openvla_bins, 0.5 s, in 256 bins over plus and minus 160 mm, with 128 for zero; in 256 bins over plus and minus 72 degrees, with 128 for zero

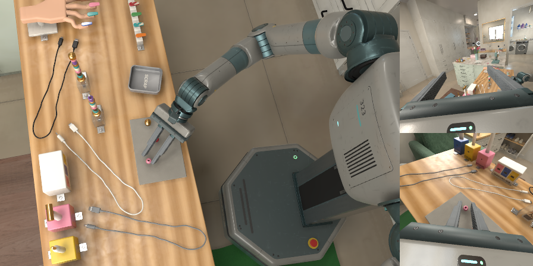R -156 73 1299, -53 74 41, -77 -63 13, 28. L -97 316 766, -70 -67 23, 71 -65 28, 128. Base. Camera 2115, 9 -31 -95

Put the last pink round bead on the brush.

124 135 141 128 128 128 55 128 128 128 128 128 128 255 128 128 128
